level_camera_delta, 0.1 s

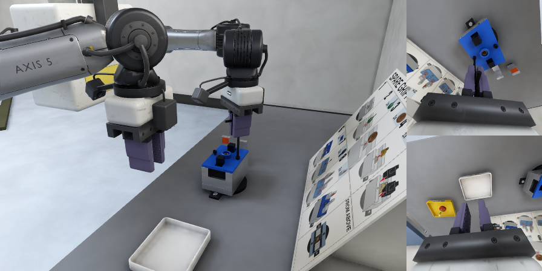R -89 205 386, 0 100 0, 39 0 92, 19. L 77 245 586, 0 100 0, -35 0 94, 5. Base. Camera 390, -1 40 92, 100 2 0

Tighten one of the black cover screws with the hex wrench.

R500500500 L500504500500507500495
